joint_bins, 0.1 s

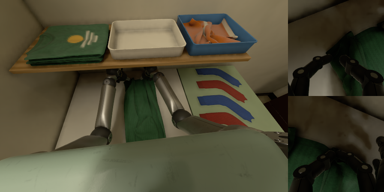R joints 27 -2 -14 72 -13 -68 93, 714 -79 785, 49 14 -86, 42 -90 9, 0, tips 0 -10 145, 23 78 145, 0 6 148, -23 77 145. L joints 20 -7 -7 87 -9 -76 78, 681 85 831, 50 -18 -85, -46 -89 -7, 11, tips 0 16 145, 23 -102 129, 0 -14 147, -23 -102 130. Torso joints 746. Base. Head -6 59. Camera 123 -8 1457, 51 -6 -86, -11 -99 0

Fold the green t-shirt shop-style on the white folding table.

126 129 129 130 127 127 128 0 128 128 128 128 128 128 128 128 128 128 128 128 128 128 128 128 128 128 128 24 128 128 128 128 128 128 128 128 128 128 128 128 128 128 128 128 128 128
